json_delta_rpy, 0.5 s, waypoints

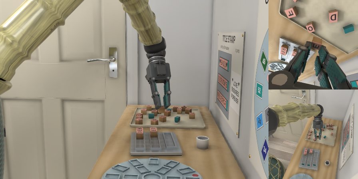R 733 -88 896, -12 -44 -89, 96 -29 1, 21. Camera 147 -1005 1150, 45 87 -18, 89 -46 -1

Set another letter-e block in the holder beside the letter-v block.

{"arm": {"position": {"x": -120.8, "y": -93.3, "z": -3.6}, "rotation": {"roll": 0.1, "pitch": 0.5, "yaw": -8.0}, "grip": 0.16}}
